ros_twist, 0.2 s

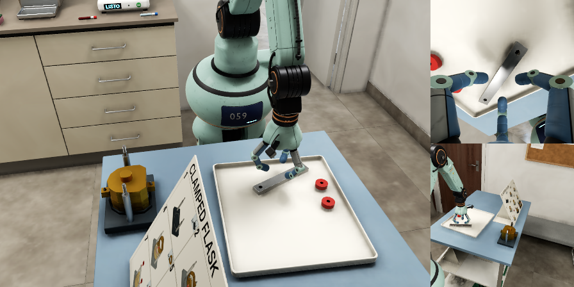R 441 -9 46, 1 -1 -100, -93 -37 0, 50, tips 0 -34 135, 28 16 133, -28 16 133. Base. Camera 1155 -324 693, -79 17 -59, 21 98 -1

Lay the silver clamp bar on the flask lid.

twist: {linear: {x: -0.032, y: 0.039, z: -0.047}, angular: {x: 0.02, y: 0.03, z: -0.10}}
gripper: {position: 0.046}
thumb: {thumb_x: 0.000, thumb_y: 0.008, thumb_z: 0.004}
index: {index_x: -0.009, index_y: -0.007, index_z: -0.005}
middle: {middle_x: 0.010, middle_y: -0.007, middle_z: -0.005}
cmd_vel: {linear: {x: 0.000, y: 0.000}, angular: {z: 0.00}}
